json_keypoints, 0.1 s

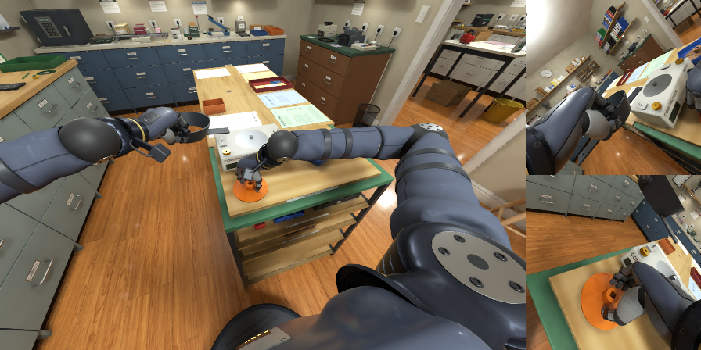R 480 -180 848, 0 0 -100, 92 38 0, 47, tips 15 16 124, 21 78 125, 4 78 126, -13 78 122, -27 80 109. L 600 -39 1005, 44 -30 -85, -56 65 -51, 0, tips 17 -41 123, 21 -54 125, 5 -48 122, -12 -48 122, -26 -51 109. Base. Head -28 46. Camera 121 -38 1288, 61 -33 -72, -47 -88 0
{"right": {"points": [480.1, -179.6, 967.6, 449.2, -192.7, 847.6, 511.0, -167.2, 847.5], "thumb": [15.3, 15.8, 124.1], "index": [20.7, 77.6, 125.4], "middle": [4.1, 77.7, 125.5], "ring": [-12.7, 77.6, 122.0], "little": [-27.3, 79.6, 109.2]}, "left": {"points": [547.3, -3.8, 1106.7, 594.1, -32.8, 999.6, 605.2, -45.8, 1009.9], "thumb": [17.2, -40.8, 122.7], "index": [20.9, -53.6, 125.2], "middle": [4.8, -48.1, 122.3], "ring": [-12.4, -48.5, 122.1], "little": [-26.2, -50.7, 108.8]}, "base": [0.0, 0.0, 0.000], "head": [-0.490, 0.804]}

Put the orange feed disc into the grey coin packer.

{"right": {"points": [480.4, -179.7, 963.5, 449.8, -193.2, 843.5, 511.2, -166.8, 843.5], "thumb": [15.4, 15.1, 124.0], "index": [20.6, 78.1, 124.7], "middle": [4.3, 78.0, 124.8], "ring": [-12.7, 77.7, 122.0], "little": [-27.4, 79.8, 109.2]}, "left": {"points": [547.2, -3.5, 1106.8, 594.1, -32.6, 999.8, 605.2, -45.6, 1010.1], "thumb": [14.1, -79.1, 99.4], "index": [18.9, -26.0, 109.2], "middle": [5.1, -32.0, 110.3], "ring": [-12.4, -48.3, 122.0], "little": [-25.8, -48.7, 108.1]}}
